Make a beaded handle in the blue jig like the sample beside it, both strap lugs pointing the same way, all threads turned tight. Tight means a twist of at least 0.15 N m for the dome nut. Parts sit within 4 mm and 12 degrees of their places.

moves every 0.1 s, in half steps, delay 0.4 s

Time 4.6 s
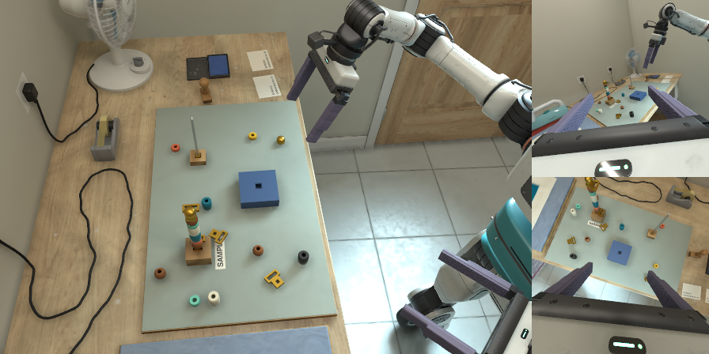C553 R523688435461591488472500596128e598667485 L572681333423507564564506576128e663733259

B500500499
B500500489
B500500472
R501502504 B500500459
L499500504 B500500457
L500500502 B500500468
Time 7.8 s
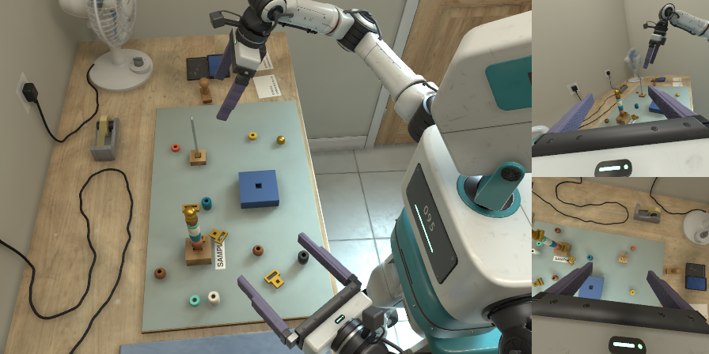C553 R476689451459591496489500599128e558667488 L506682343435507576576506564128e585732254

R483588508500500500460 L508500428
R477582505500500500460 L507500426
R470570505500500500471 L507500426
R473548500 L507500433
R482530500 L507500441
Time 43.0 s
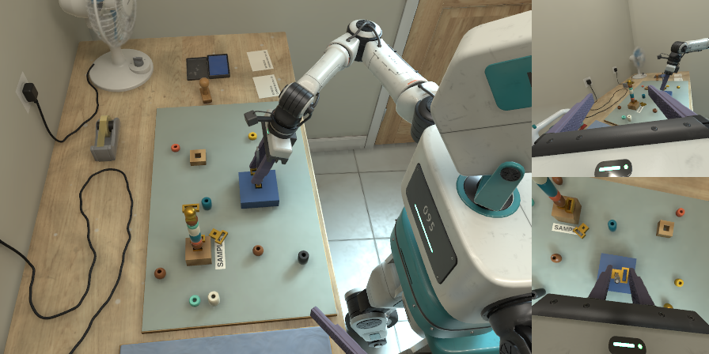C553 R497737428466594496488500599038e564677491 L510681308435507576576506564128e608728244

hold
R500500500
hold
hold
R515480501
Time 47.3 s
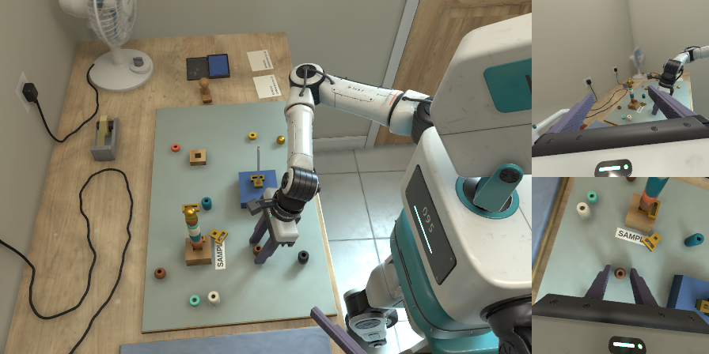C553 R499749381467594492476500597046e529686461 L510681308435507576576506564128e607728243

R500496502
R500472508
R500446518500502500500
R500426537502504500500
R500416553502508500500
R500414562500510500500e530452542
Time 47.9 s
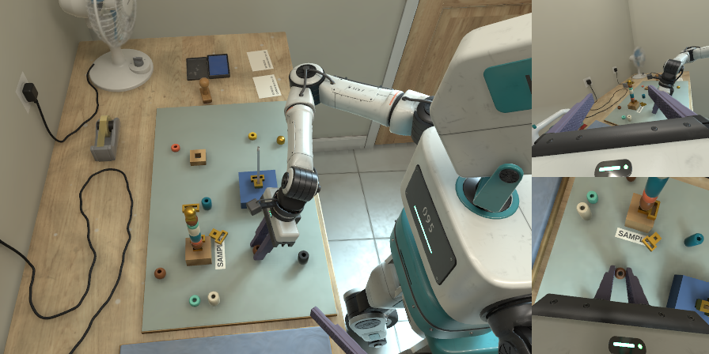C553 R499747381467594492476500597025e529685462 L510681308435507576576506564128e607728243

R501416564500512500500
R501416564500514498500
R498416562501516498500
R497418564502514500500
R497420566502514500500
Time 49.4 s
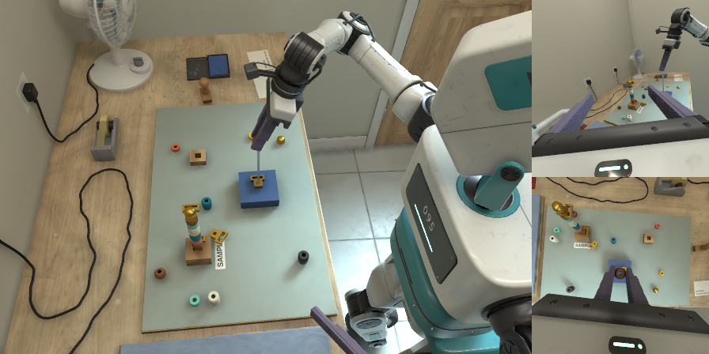C553 R498699425466594500499500600025e554667486 L510681308435507576576506564128e608728244

hold
R500514500
R502532500
R502542500
R500550500
R500570500
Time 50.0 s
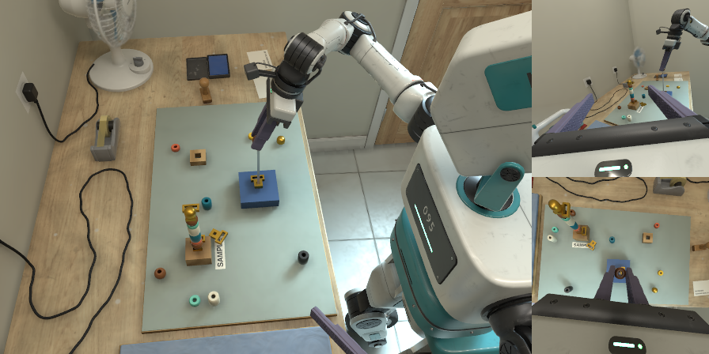C553 R498700426466594500499500600025e554667486 L510681308435507576576506564128e608728244

R498588500
R500596500
R500594500
R500580500
R500562500
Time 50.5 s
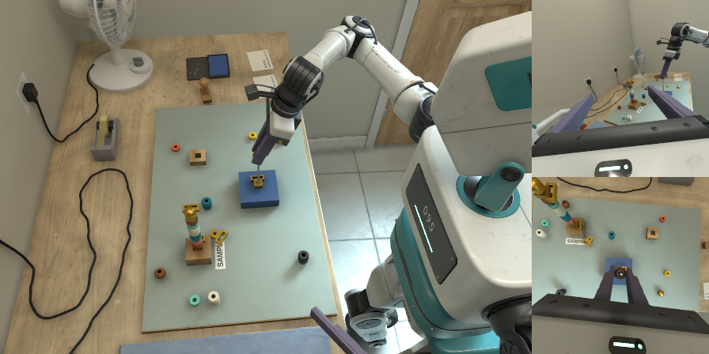C553 R498718426466594500499500600025e558673489 L510681308435507576576506564128e608728244

R500538500
R500520500500500502521
hold
hold
hold
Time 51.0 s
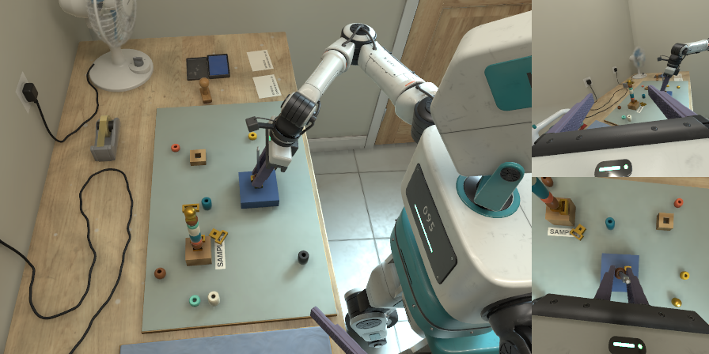C553 R498737426466594500499500600025e560678490 L510681308435507576576506564128e608728244

hold
hold
R523484501500502500500
R546468504
R557454515498502500500
R555450532
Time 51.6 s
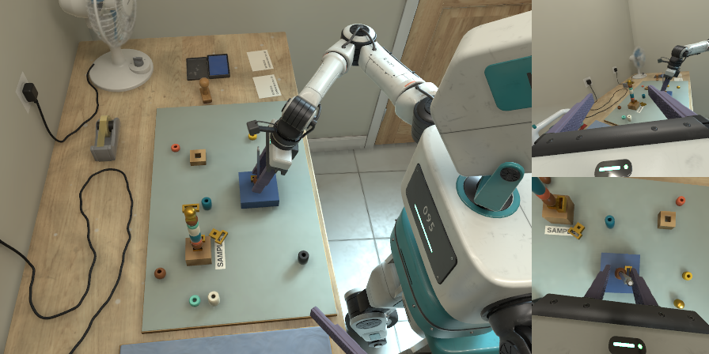C553 R498738426465594500499500600046e561678490 L510681308435507576576506564128e608728244

R524460552500504500500
R484476565502506500500
R447490570500508500500
R421500568500508500500
R409508558500506502500
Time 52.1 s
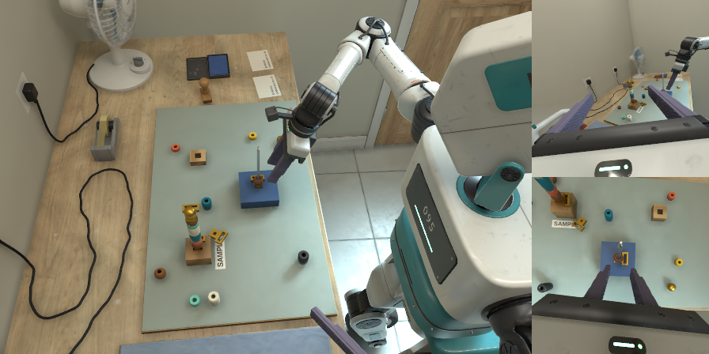C553 R510728431465594500500500600046e574674495 L510681308435507576576506564128e608728244

R403512549500506502500
R399514542500506502500e445504484
R396516539502506501500e438502482
R395518535503506503500
R394518529501506504500
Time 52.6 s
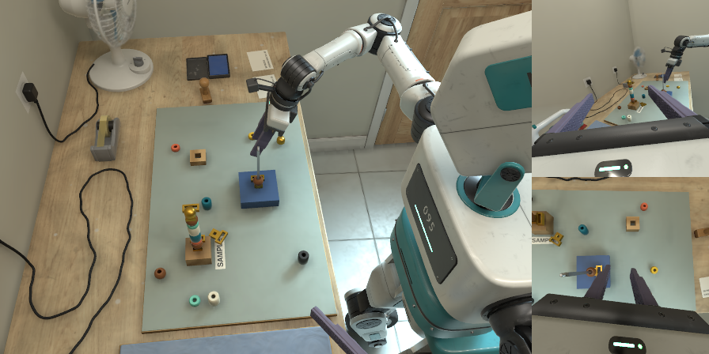C553 R492727449465593502507501600046e572675494 L510681308435507576576506564128e608728244

R395520527
R395522525501504504500
R396526520
R403528515502502501500
R426528509502502501500
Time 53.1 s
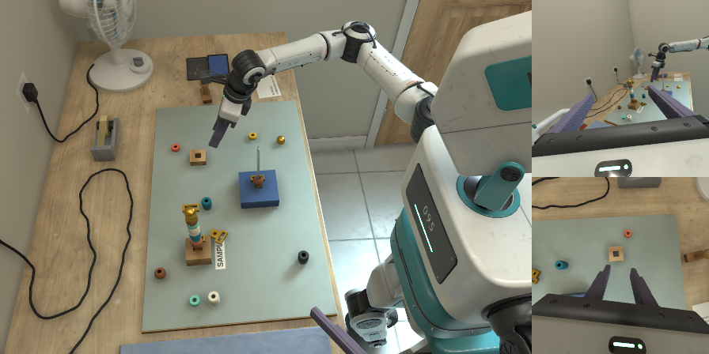C553 R463732459464593504513501599046e554677486 L510681308435507576576506564128e608728244

R452526505
R474520504
R488514501
hold
hold
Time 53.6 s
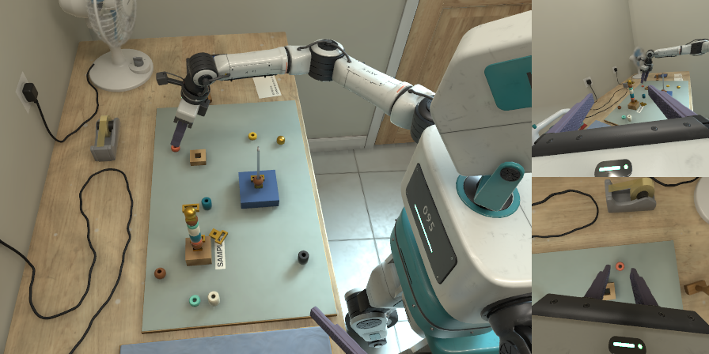C553 R440739463464593505515500599046e537680473 L510682308435507576576506564128e608728244

hold
R500502500
hold
hold
R500514498
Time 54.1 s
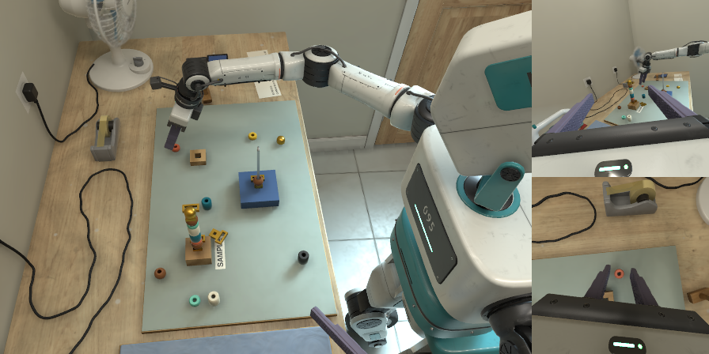C553 R437741464463593506515500599046e536680472 L510681308435507576576506564128e608728244

R501530498
R500534500
R500526500
R500518500
R500510500
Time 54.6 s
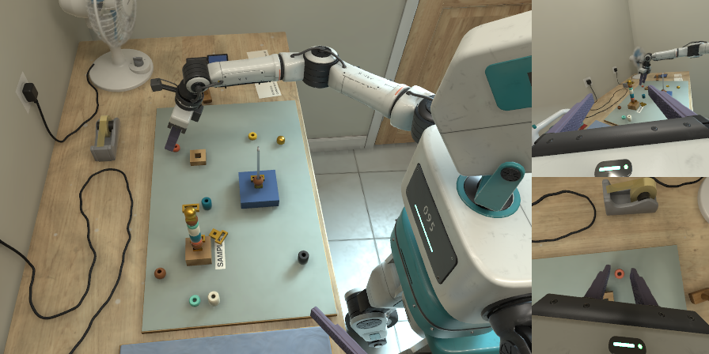C553 R437745463463593506515500599046e536682472 L510681308435507576576506564128e608728244

R500506500
hold
hold
hold
R500500500500500500460
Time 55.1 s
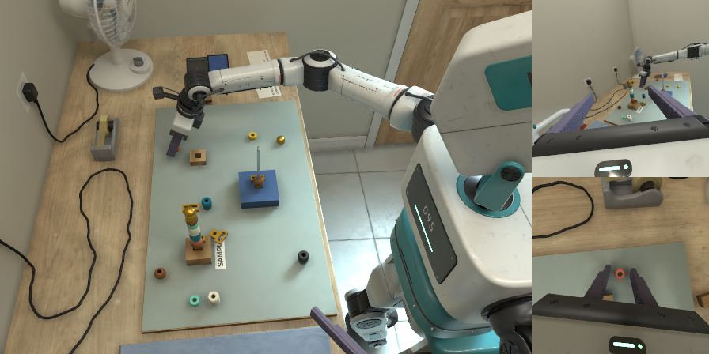C553 R437749464463593506515500599046e536684471 L510681308435507576576506564128e608728244

R500500500500500500460
R500500500500500500460
R500500500500500500462
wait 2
R505486497
R516462490
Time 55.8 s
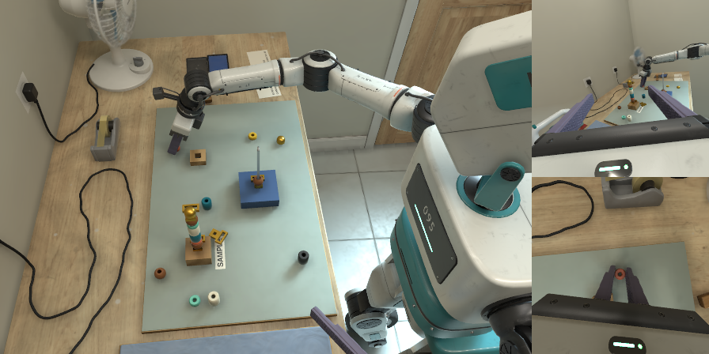C553 R437749464463593506515500599025e536684471 L510681308435507576576506564128e608728244

R532444480
R550438470
R563438463500498500500
R568440457
R570442457
R570442455
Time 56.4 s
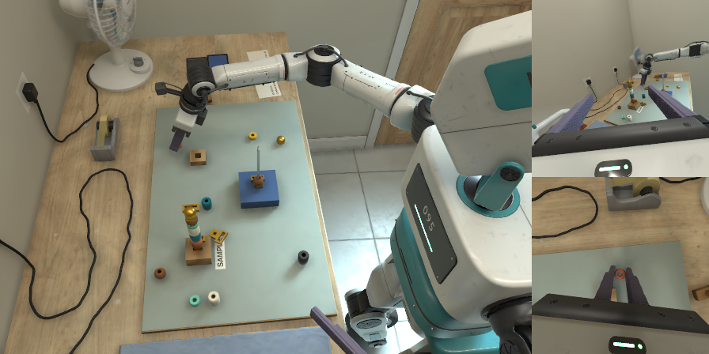C553 R442741460463593506515500599025e541680477 L510681308435507576576506564128e608728244

R570442455498498499500e523478519
R570442457e522476513
R570442457500498498500
R570442457
R570442455500498498500
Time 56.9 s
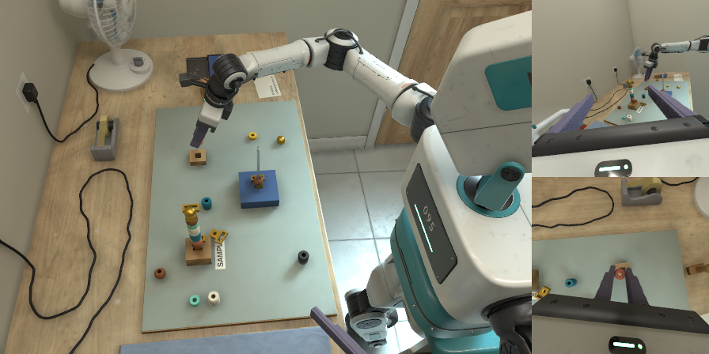C553 R461724448462592506514500599025e551675484 L510681308435507576576506564128e608728244

R570442455499496496500
R570448457
R570454457500498498500
R559466462500496498500
R544484469
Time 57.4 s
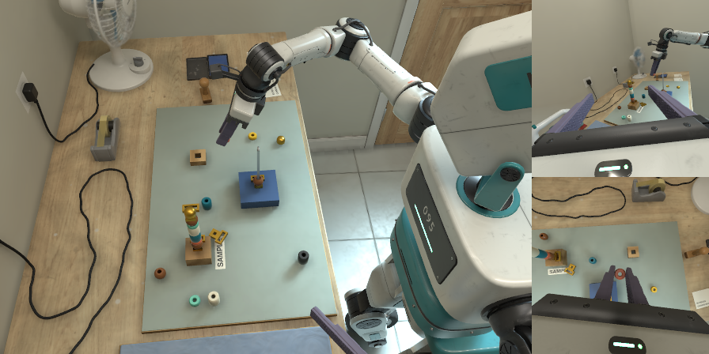C553 R482706435462592504512500599025e554670486 L510681308435507576576506564128e608728244

R528498479500498498500
R516502488
R509502494
hold
hold
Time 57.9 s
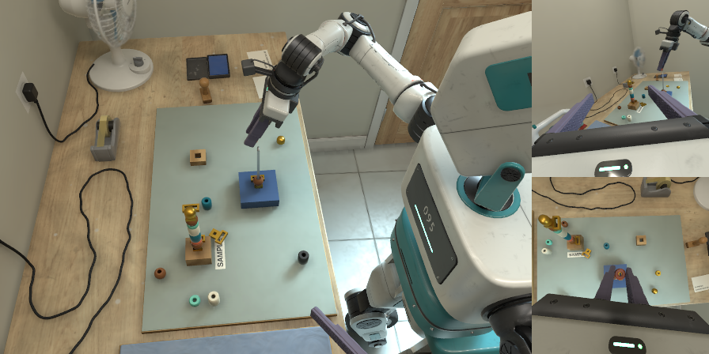C553 R496699427462593504510500600025e553667485 L510681308435507576576506564128e608728244

hold
R500514500
R500528502
R500536502
R500544500
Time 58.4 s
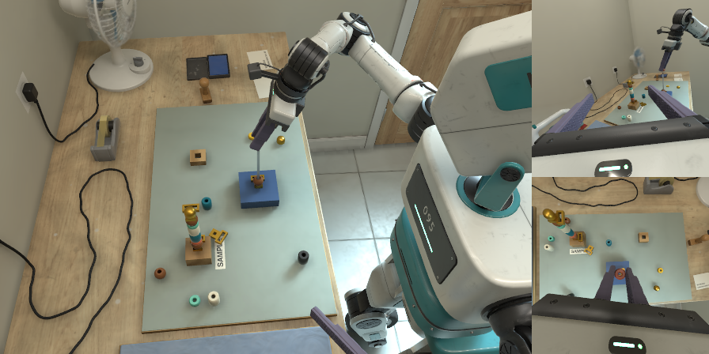C553 R497700426463593503509500600025e553667485 L510681308435507576576506564128e608728244

R500560500
R500576500
R500586500e519520512
R500584500e519516510
R500568498
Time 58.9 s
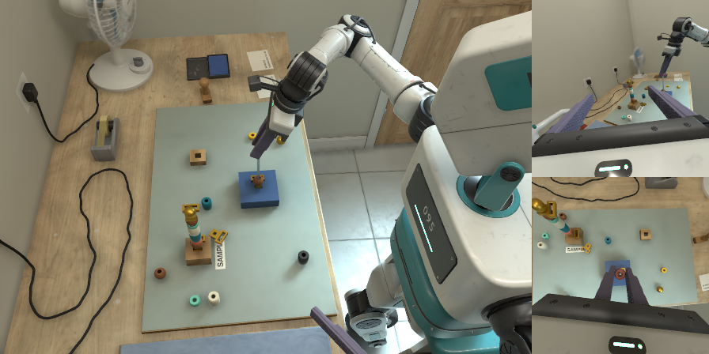C553 R497713426463593504509500600025e555671487 L510681308435507576576506564128e608728244

R500550500
R500532500
R500516500500500500521
R500506500
hold
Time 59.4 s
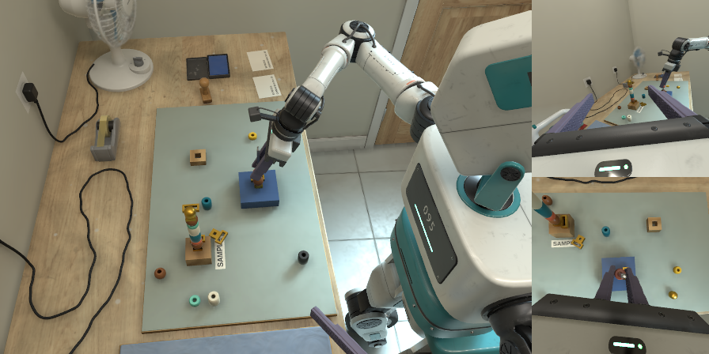C553 R497732426463593504509500600025e559676489 L510681308435507576576506564128e608728244

hold
hold
hold
hold
hold
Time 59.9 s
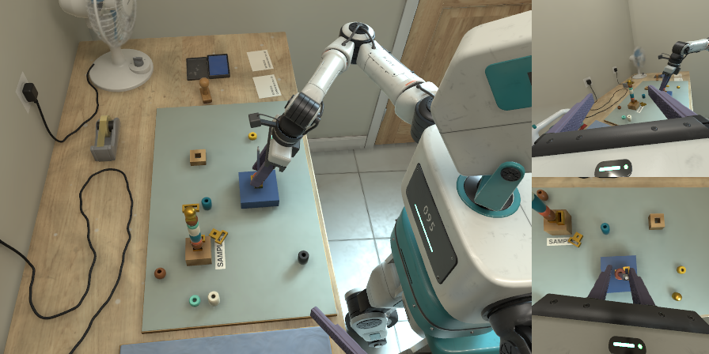C553 R497733426463593504509500600046e559676489 L510681308435507576576506564128e608728244

R482482502500498500500
R462464503
R436458501500496498500
R417462497499494496500
R409482480499494496500
R411506463500494498500e433498452
R423530452
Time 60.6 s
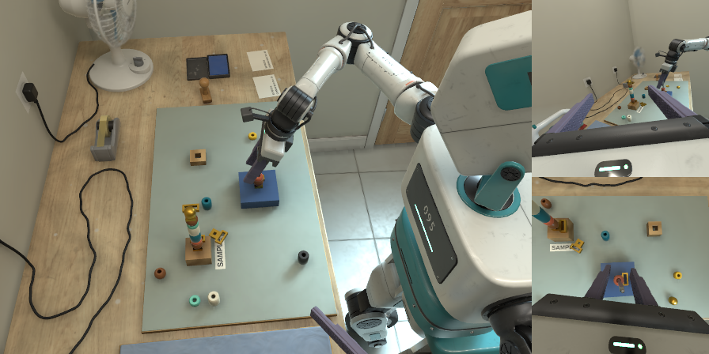C553 R489727426463593503507500600046e555675487 L510681308435507576576506564128e608728244

R439544451500496502500
R463546464
R483540479
R494528491
R499518496500500500500
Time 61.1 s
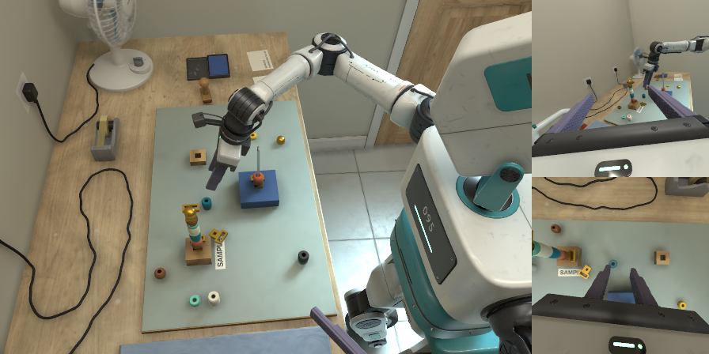C553 R467730417466594500502500600046e538676474 L510681308435507576576506564128e607728244

hold
R500502500
hold
hold
R500522500
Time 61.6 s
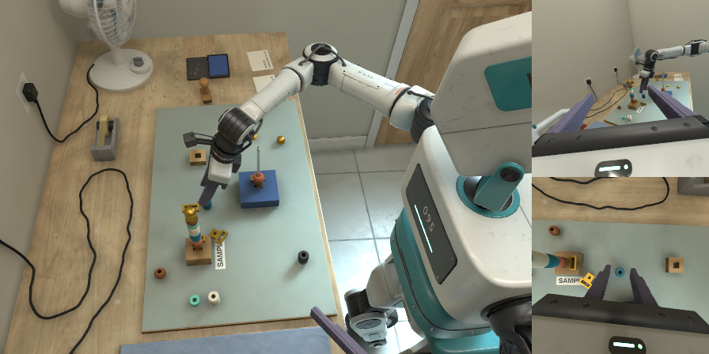C553 R465737414466594501502500600046e536679471 L510681308435507576576506564128e607728244

R502542501
R502550501
R500546500
R500534500
R500520500
hold
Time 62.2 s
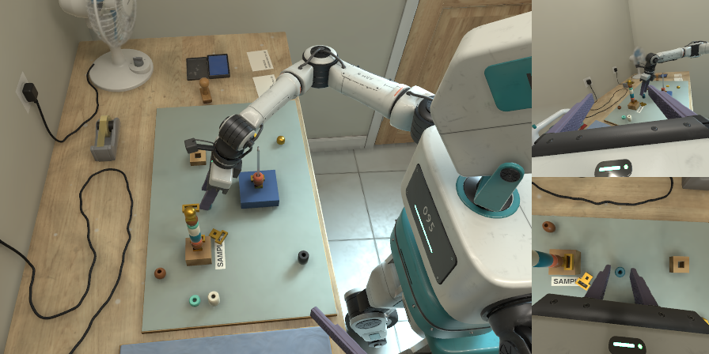C553 R465744414466594501502500600046e536682472 L510681308435507576576506564128e607728244

hold
hold
hold
R498500500500500500460
R498500500500500500460
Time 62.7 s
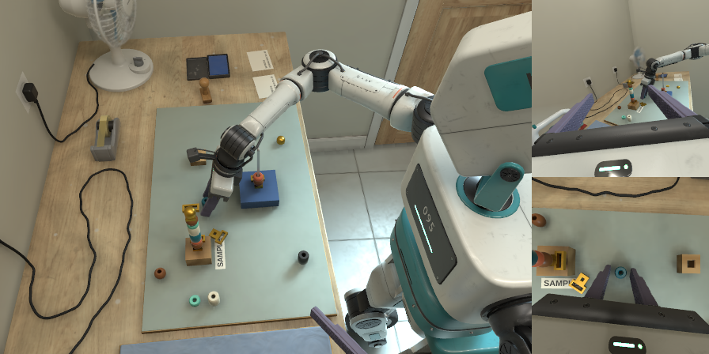C553 R465749414466594501502500600046e536684471 L510681308435507576576506564128e607728244

R500500500500500500460
hold
R500500500500500500471
hold
R502496500
R504474501
R509448504
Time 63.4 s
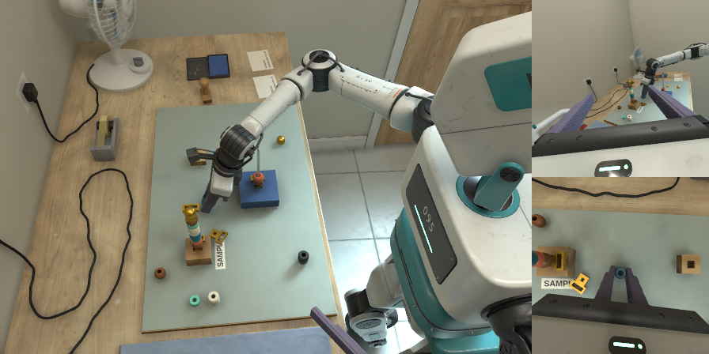C553 R465749414466594501502500600024e536684471 L510681308435507576576506564128e607728244

R520426508
R531414511500502500500
R541412515
R545414518e520462522
R549416517501502498500
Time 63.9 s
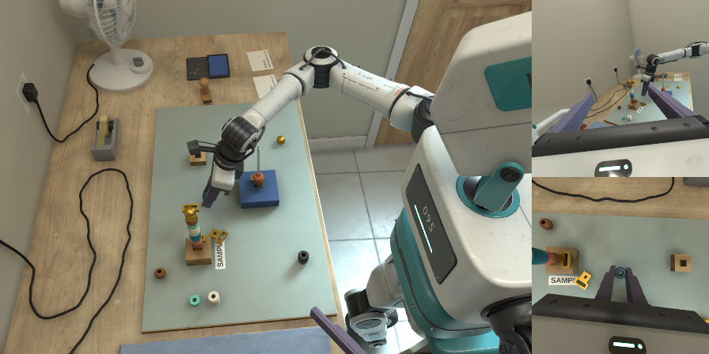C553 R467739415465594500502500600024e538680473 L510681308435507576576506564128e607728244

R551418517
R552418519500502498500
R552420519500502498500
R558432521
R560446521502502500500
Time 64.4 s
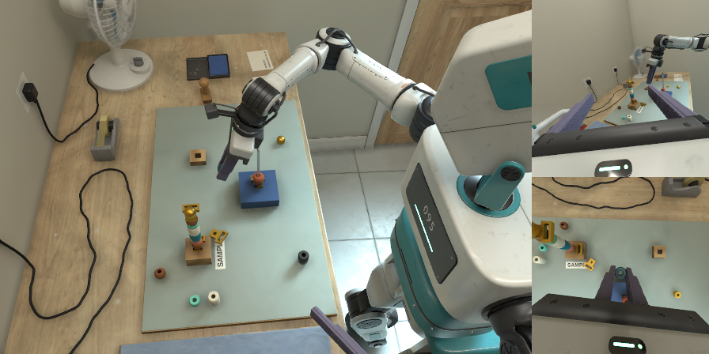C553 R480715419465594501504500600024e543671479 L510681308435507576576506564128e608728244

R549470517
R536492512500502498500
R522504507
R512504506
R505502503
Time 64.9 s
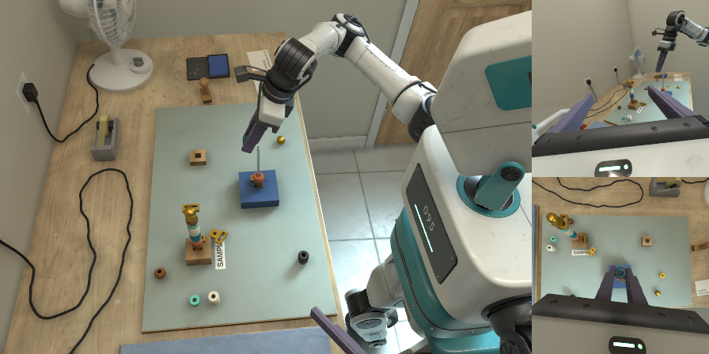C553 R496698425465594502505500600024e550666484 L510681308435507576576506564128e608728244

hold
hold
R500514498
R498528499
R498534500
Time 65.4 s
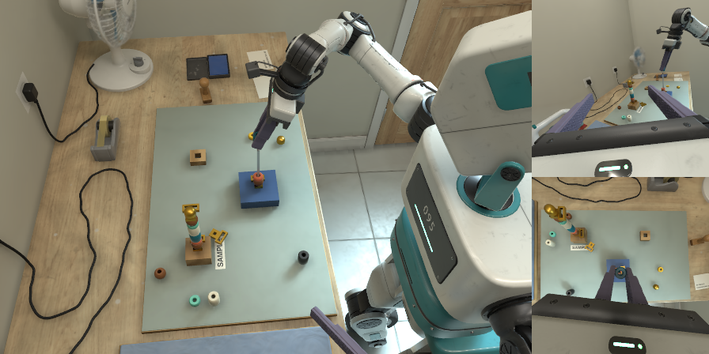C553 R499699426466594502506500600024e553667485 L510681308435507576576506564128e608728244

R500538500
R500552500
R500570500
R500578500
R500578500
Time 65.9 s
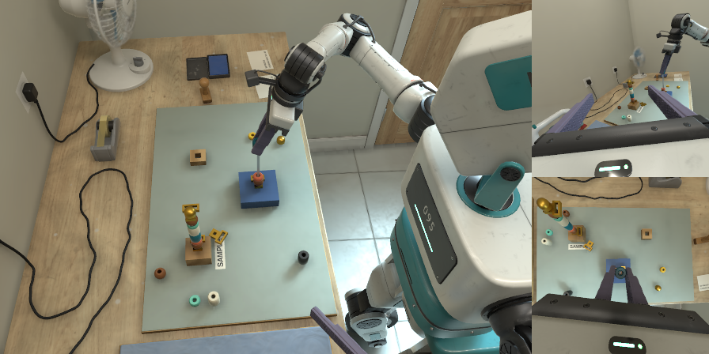C553 R498706426466594502506500600024e554669487 L510681308435507576576506564128e608728244

R500564500e512512507
R500544500e510504506
R500526500
R500514500500500500522
R500506500
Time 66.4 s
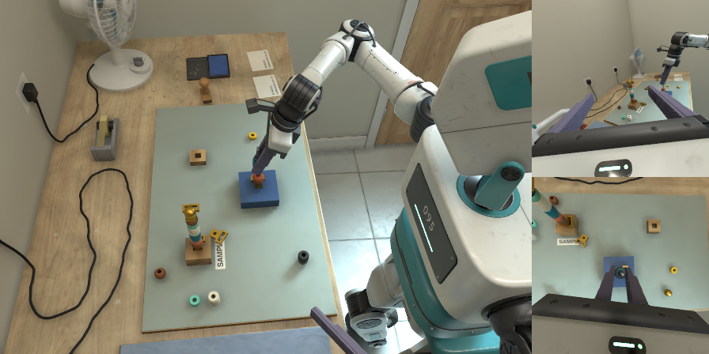C553 R498726426466594502506500600024e558674489 L510681308435507576576506564128e608728244

hold
hold
hold
hold
R525504500500496500500
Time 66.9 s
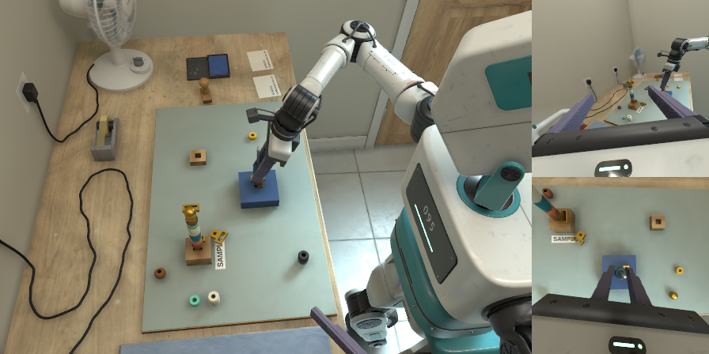C553 R498730426466594502506500600046e559675489 L510681308435507576576506564128e608728244

R547506499500494500500
R556508485500494500500
R551508463500494500500
R528508436500494500500
R501506416500494500500
R480506406500492500500e398504433
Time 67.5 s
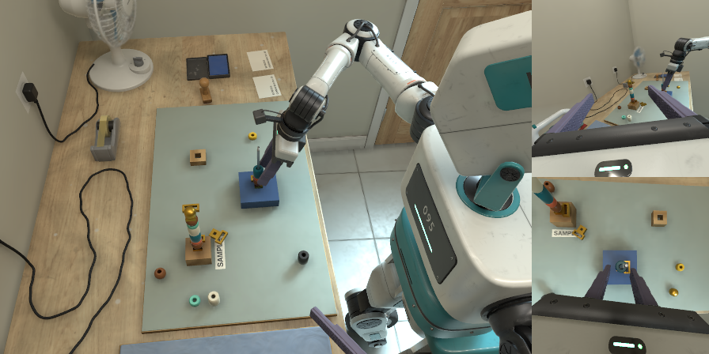C553 R505731425465594501503500600046e563675491 L510681308435507576576506564128e608728244

R467504405500492500500
R460500409500492500500
R456500410498490500500
R453502412499488502500
R449502413499488502500
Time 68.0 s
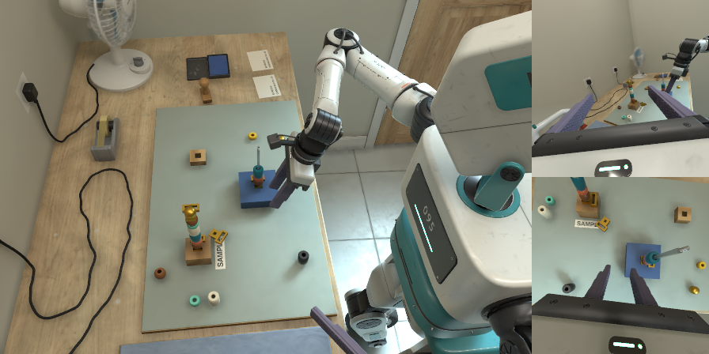C553 R507733405465594499496500600046e541677477 L510682308435507576576506564128e607728243

R447500414499486502500
R447500414499484502500
R445502414499484502500
R445502414499482502500
R446504418499480502500
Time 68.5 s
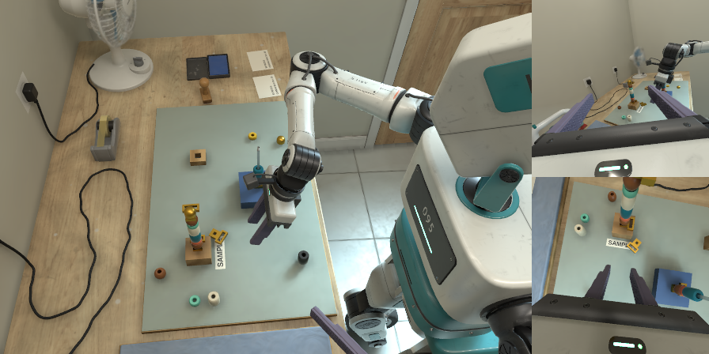C553 R494733380465594496486500599046e525678455 L510681308435507576576506564128e607728243

R450508426499482502500
R464510445497486503500
R477510464497488503500
R486510483
R494508491
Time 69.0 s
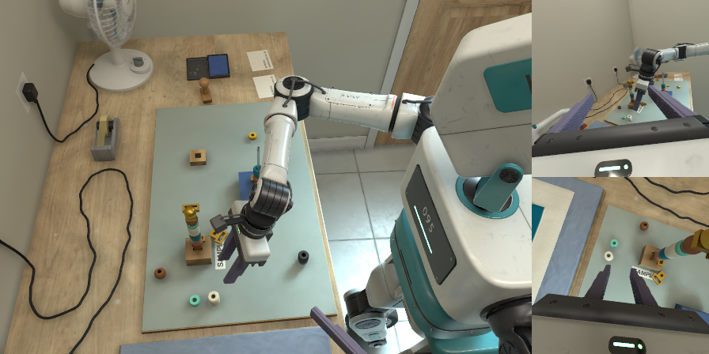C553 R479734357466593490470499595046e517679435 L510681308435507576576506564128e607728243

R497504497500498502500
R498502500
hold
hold
R500520500
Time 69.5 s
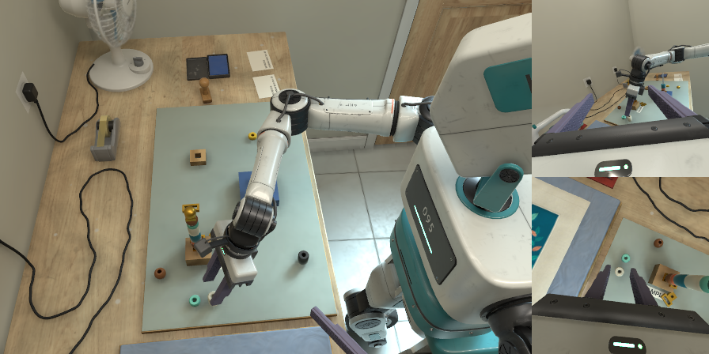C553 R475736349465593487464500593046e517680431 L510681308435507576576506564128e607728243

R500542500
R500550502
R500546502e503514503
R500534500
R500520500
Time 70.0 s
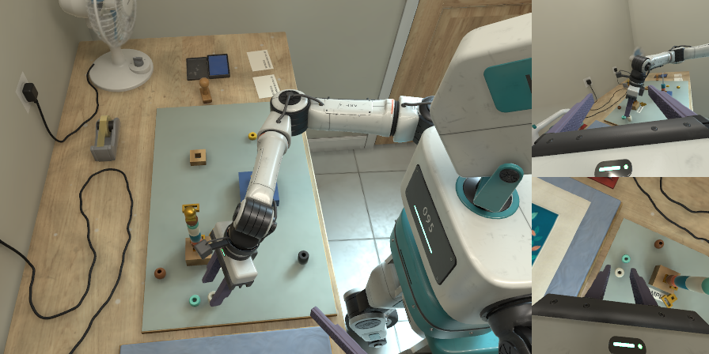C553 R475740349465593486463500593046e517682431 L510681308435507576576506564128e607728243

hold
R500502500
hold
hold
R500500500500500500460
